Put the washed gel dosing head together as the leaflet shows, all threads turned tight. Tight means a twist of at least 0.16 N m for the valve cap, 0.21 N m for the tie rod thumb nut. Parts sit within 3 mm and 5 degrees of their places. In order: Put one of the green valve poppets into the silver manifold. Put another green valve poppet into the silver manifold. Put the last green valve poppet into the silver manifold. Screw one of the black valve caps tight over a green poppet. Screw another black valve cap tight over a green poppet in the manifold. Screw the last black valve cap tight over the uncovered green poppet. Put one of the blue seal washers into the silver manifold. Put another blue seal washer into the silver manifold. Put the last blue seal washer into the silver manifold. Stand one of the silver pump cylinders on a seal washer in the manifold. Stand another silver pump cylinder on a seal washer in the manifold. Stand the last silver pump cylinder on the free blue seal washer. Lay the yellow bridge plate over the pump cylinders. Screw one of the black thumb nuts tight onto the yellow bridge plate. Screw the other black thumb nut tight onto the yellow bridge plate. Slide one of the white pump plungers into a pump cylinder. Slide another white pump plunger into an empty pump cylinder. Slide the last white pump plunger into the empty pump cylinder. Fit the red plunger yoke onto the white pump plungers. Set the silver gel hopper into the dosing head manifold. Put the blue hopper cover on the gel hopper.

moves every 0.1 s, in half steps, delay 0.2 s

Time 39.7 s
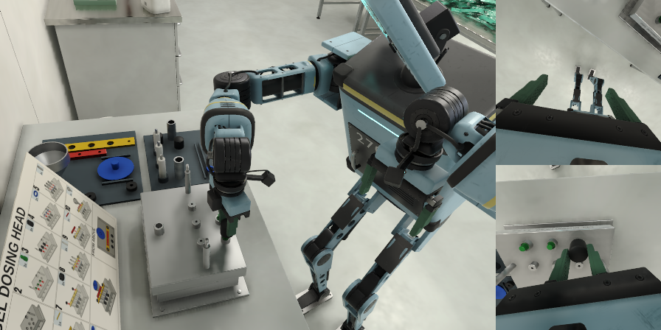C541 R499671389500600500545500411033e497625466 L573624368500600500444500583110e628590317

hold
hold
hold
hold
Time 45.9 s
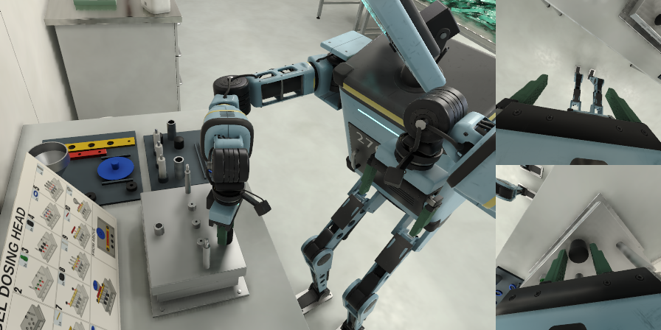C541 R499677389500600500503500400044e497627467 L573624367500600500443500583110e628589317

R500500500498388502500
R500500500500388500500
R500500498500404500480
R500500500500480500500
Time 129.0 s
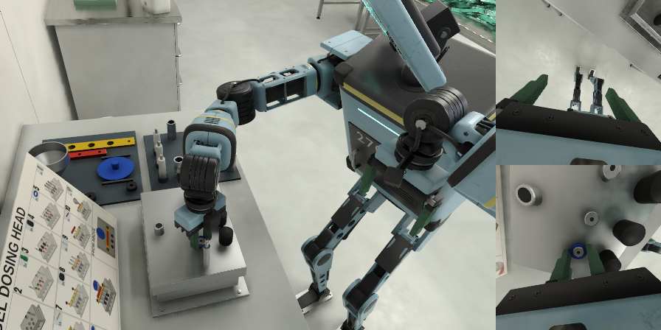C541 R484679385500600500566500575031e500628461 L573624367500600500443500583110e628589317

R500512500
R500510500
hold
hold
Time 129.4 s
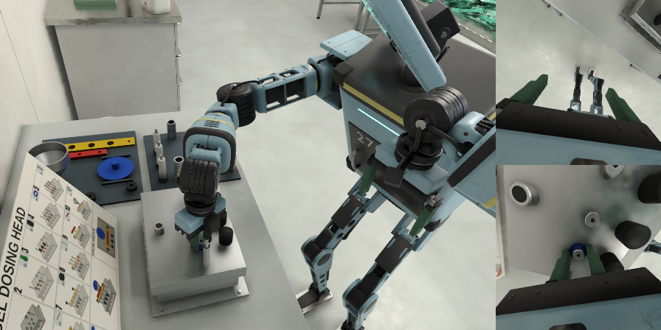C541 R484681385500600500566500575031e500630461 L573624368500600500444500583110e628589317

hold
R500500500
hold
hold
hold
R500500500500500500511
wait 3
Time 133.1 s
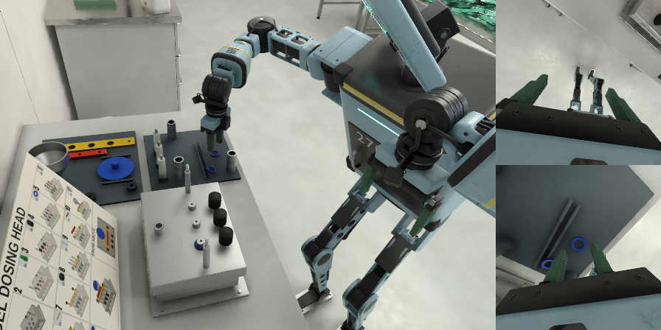C541 R486694494500600500544500590045e520621561 L573624367500600500443500582110e628589317

R500506500
hold
R500502500
hold
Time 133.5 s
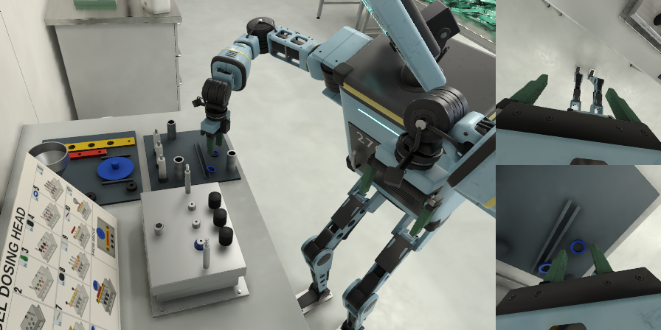C541 R486696494500600500544500590045e519621561 L573624368500600500443500583110e628589317

hold
hold
R500512498
R500524498
R500524500
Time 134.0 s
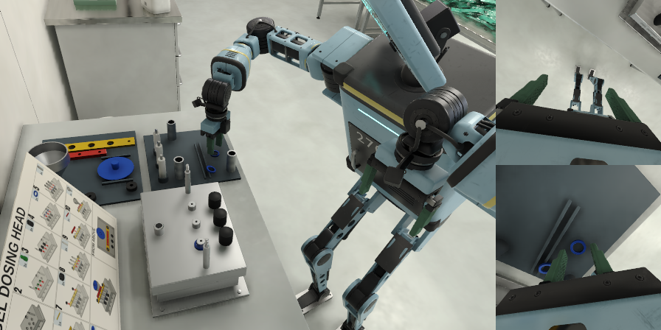C541 R486696494500600500544500590045e519622561 L573624368500600500444500583110e628589317

R500516500
R500508500
hold
R500500500
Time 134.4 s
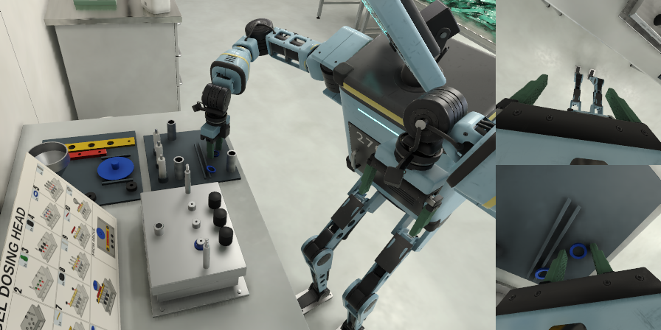C541 R487701493500600500544500590045e519623560 L573624368500600500444500583110e628589317

R500500500500500500482
hold
hold
hold
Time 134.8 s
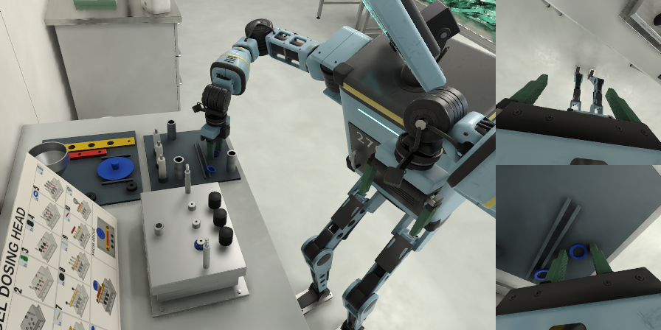C541 R487701493500600500544500590031e519623560 L573624368500600500444500583110e628589317

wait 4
R500502500
hold
hold
R500482500
R502460496
R504434484
R506418467
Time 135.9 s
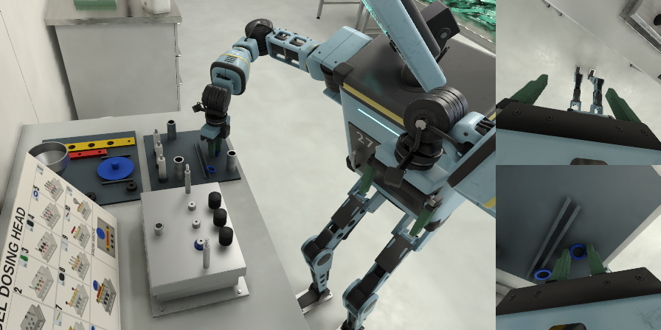C541 R487697493500600500544500590031e519622560 L573624368500600500443500583110e628589317

R509420443
R512432425e454506454
R512450409e443514438
R513462399e437520421
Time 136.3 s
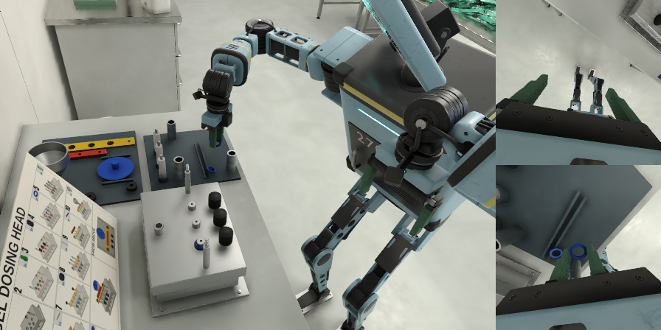C541 R488682484500600500544500590031e514622555 L573624368500600500443500583110e628589317

R513478397498500498500e441524412
R509480396e447516411
R506482394e450512399
R500482393e457508396
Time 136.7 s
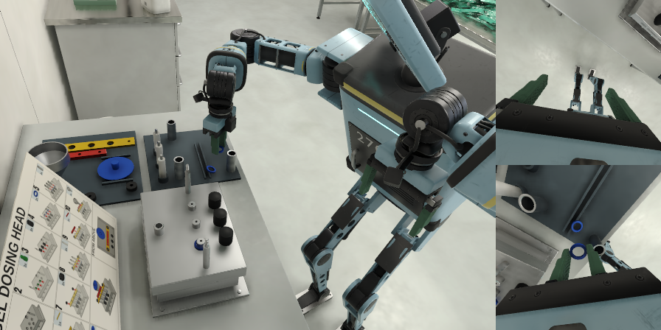C541 R490675463500600500544500590031e501626537 L573624367500600500444500583110e628589317

R495482395
R489482396
R483482397
R479482396
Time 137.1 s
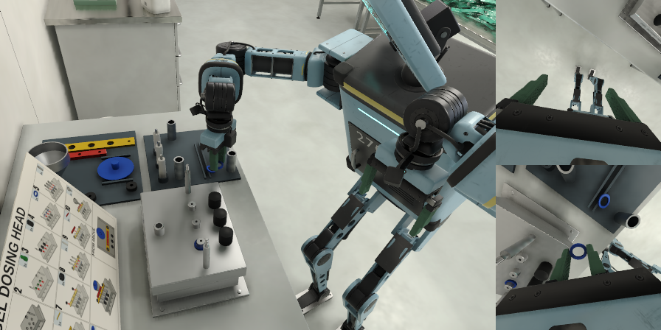C541 R490671440500600500544500590031e493628514 L573624367500600500443500583110e628589317

R475482396
R473488398
R471498399e509488402
R472512406498500500500e514490407
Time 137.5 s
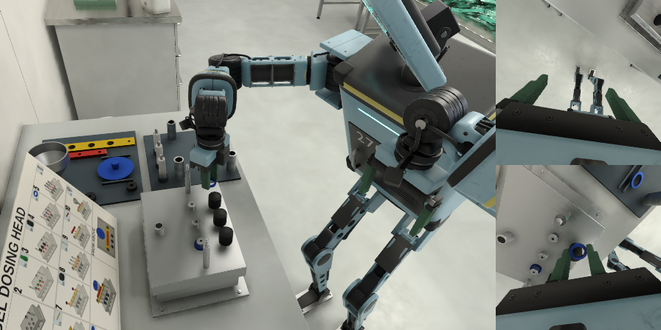C541 R484667415500600500544500590031e491626491 L573624367500600500444500583110e628589317

R479528431
R487542460
R494540483
R496526498
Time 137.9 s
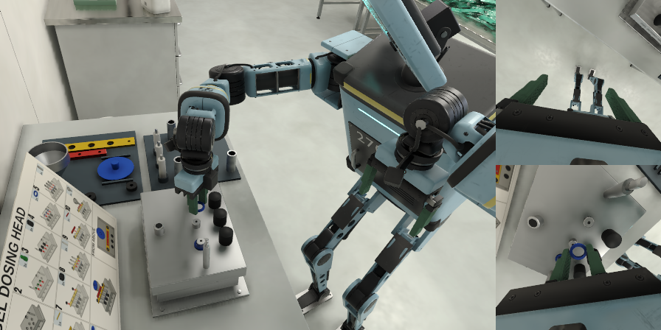C541 R480670400500600500544500590031e494626475 L573624367500600500443500583110e628589317

R498514500
R500510502
hold
hold
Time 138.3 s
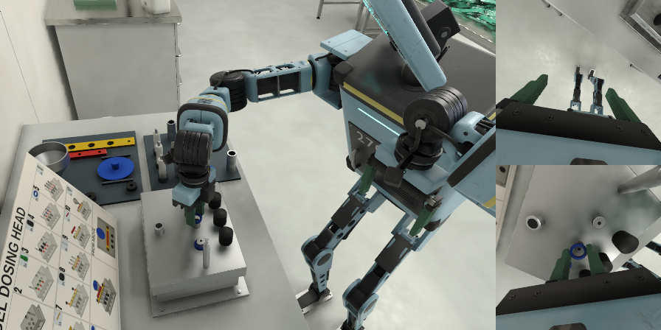C541 R480676399500600499544500590031e495628475 L573624368500600500444500583110e628589317

hold
R500500500
R502502500
R504506501
R502508500
R500510500
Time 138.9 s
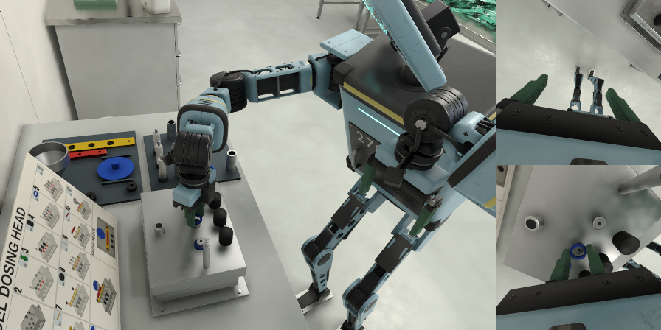C541 R480676399500600499544500590031e495629475 L573624367500600500443500583110e628589317

R500510500
R500510500
R500510500
R500510500
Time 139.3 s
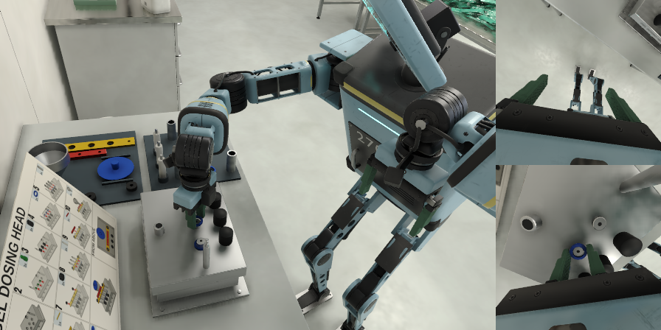C541 R480678399500600500544500590031e495630476 L573624367500600500443500583110e628589317

R500510500
R500508500
R500508500
R500510500
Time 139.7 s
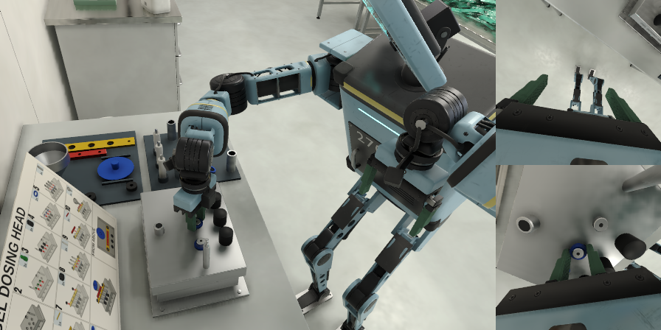C541 R480681399500600500544500590031e495631476 L573624367500600500443500583110e628589317

R500510500
R500508500
hold
hold
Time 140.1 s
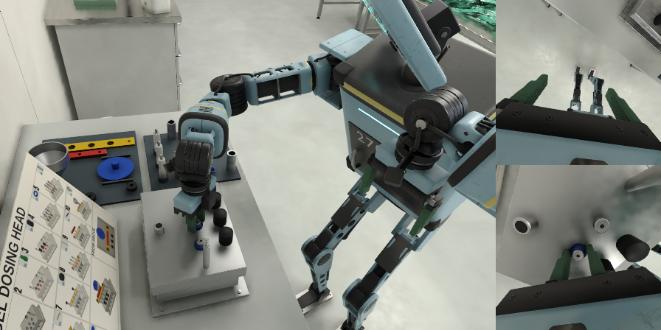C541 R480682399500600500544500590031e495632475 L573624368500600500444500583110e628589317

R498500500
hold
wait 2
R500500500500500500511
hold
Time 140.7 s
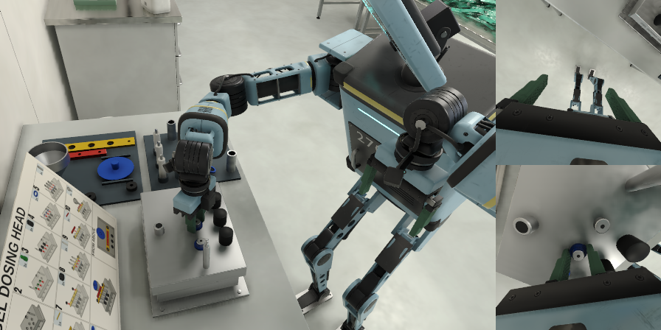C541 R480682399500600499544500590031e495632475 L573624368500600500443500583110e628589317

hold
hold
hold
R502490500
R502474502
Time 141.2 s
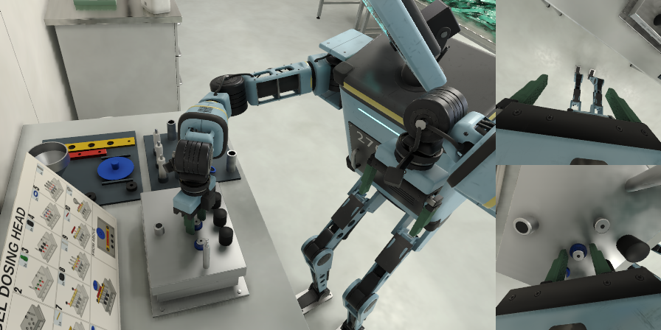C541 R480682399500600500544500590042e495632475 L573624367500600500443500583110e628589317

R501452520500498502500
R505434543499494504500
R507440569499488504500
R508460592497486506500
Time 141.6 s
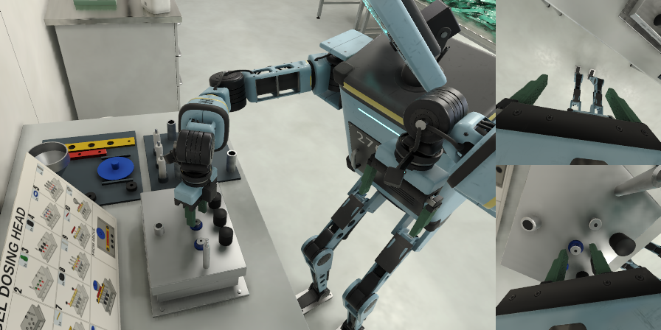C541 R481670405498600499541502591042e493628480 L573624367500600500443500583110e628589317

R509486604497484506500e490494612
R511502606497484506500
R513514606497484506500
R511520604497484506500
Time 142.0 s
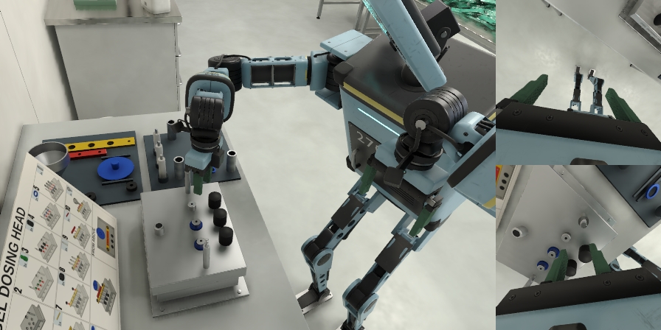C541 R483667425494600497531505595042e491626503 L573624368500600500444500583110e628589317

R511526604497484506500
R511528602497484506503
R511534600497484506500
R509540600497484506500
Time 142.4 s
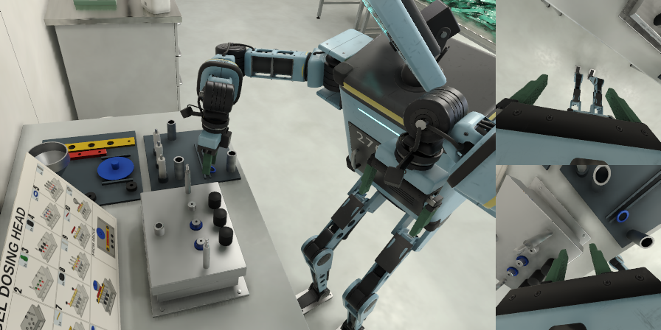C541 R486673450490599492517509598045e497628527 L573624367500600500443500583110e628589317

R508550592497484506500
R507560584496484503500
R506564563498488504500
R503558539500494502500
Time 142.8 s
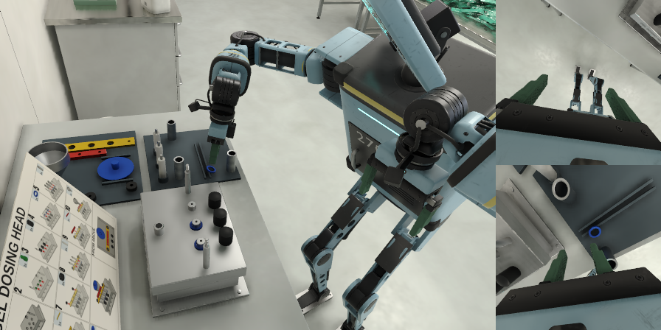C541 R488683467488599488506512599045e509626549 L573624368500600500443500583110e628589317

R502546516500498500500
R499532506
R500518500
R500510498
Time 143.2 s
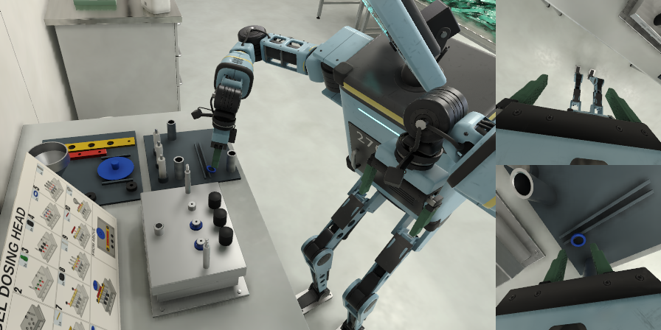C541 R488694472488598488503513599045e513626554 L573624367500600500443500582110e628589317

R500506500
hold
hold
R500480500
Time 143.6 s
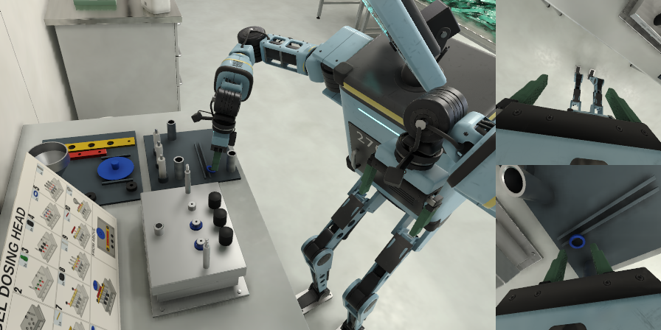C541 R488695472488598488504513599045e512627553 L573624367500600500444500583110e628589317

R500462500502498502500
R502456502505490511500
R504466502508482519500
R502496502508484519500
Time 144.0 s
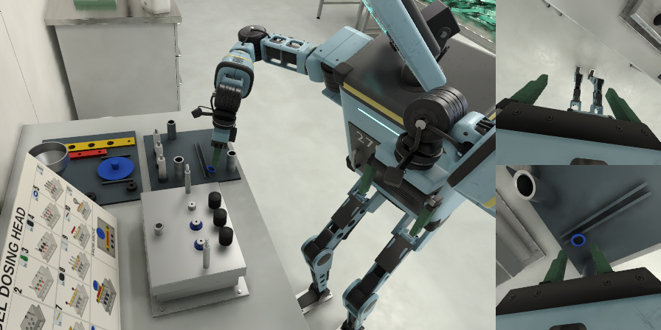C541 R488688472485598489500512599045e513625554 L573624367500600500444500583110e628589317

R500526500506488513500
R500534500503492506500
R500526500e498500498
R500516500
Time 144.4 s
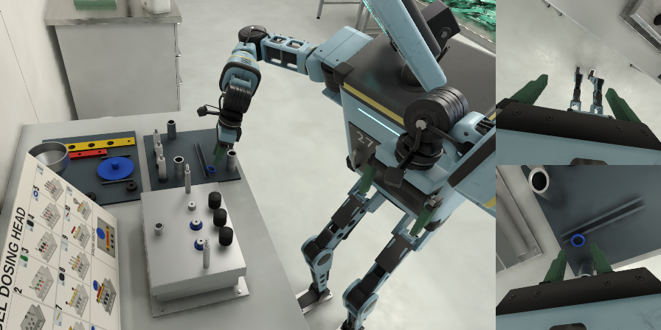C541 R488691472476597491489507599045e513627553 L573624367500600500444500583110e628589317

R498508500
hold
R500502500
hold
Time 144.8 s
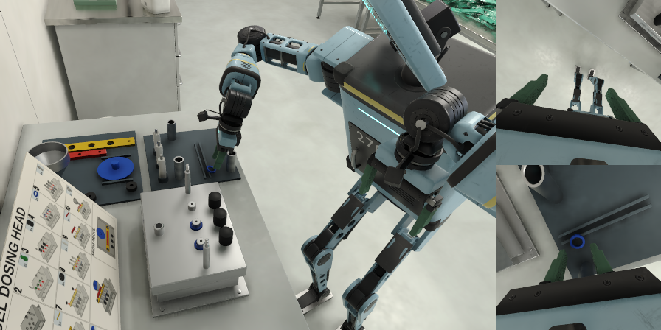C541 R488693473476597491489507599045e512626553 L573624368500600500444500583110e628589317

hold
R494510497
R490522497500498500500
R490524497
R490522497
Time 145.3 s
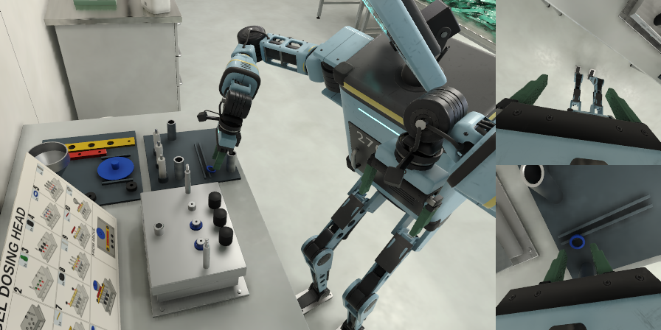C541 R488695472476597491489507599045e512627553 L573624368500600500443500583110e628589317

R494516497
R496512499
hold
hold
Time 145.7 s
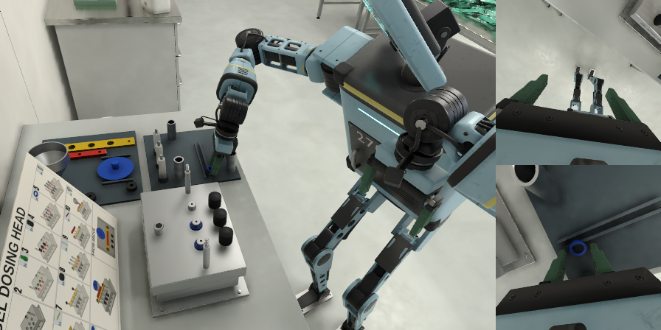C541 R486699472476597490488507599045e511629551 L573624367500600500443500583110e628589317

R500500500500500500482
hold
hold
hold
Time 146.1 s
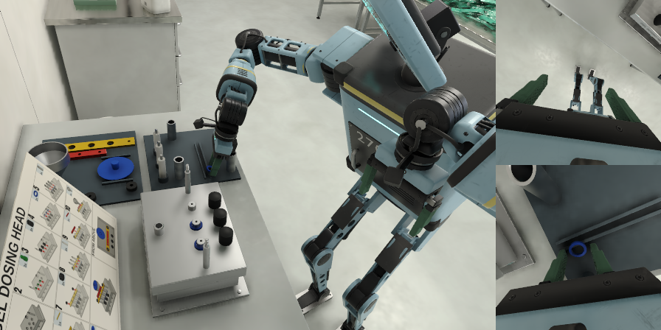C541 R486700472476597490488507599035e511629551 L573624367500600500443500583110e628589317

hold
R500500500500500500496
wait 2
R502480498
R505456493500498500500
R519434478503490494500
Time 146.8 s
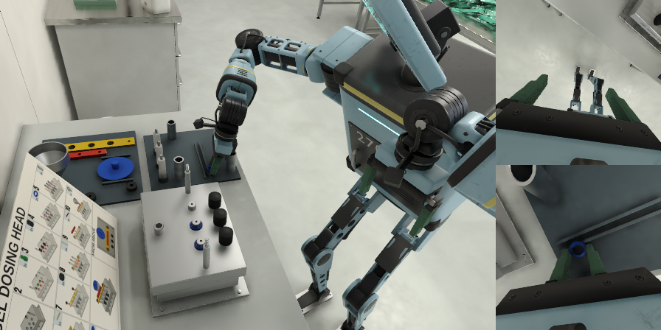C541 R486697471476597490488507599031e511628552 L573624368500600500444500583110e628589317

R536424458503480490500
R552432438505474489500
R564446426506472487500e453506429
R567462416506472487500e447506409
